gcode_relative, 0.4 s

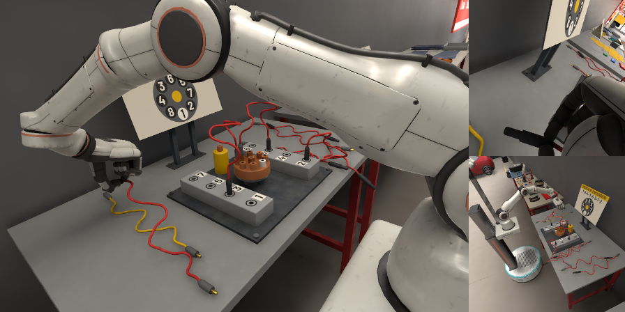R 821 56 930, 14 -9 -99, 19 -97 12, 0, tips 24 52 153, 26 82 156, 9 64 89, -14 61 79, -31 59 72. Base. Camera 96 358 1328, 61 -67 -43, -76 -65 -7

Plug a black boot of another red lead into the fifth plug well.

G91 G1 X-31.1 Y-52.5 Z53.4 A-8.6 B18.3 C6.1 S0.5
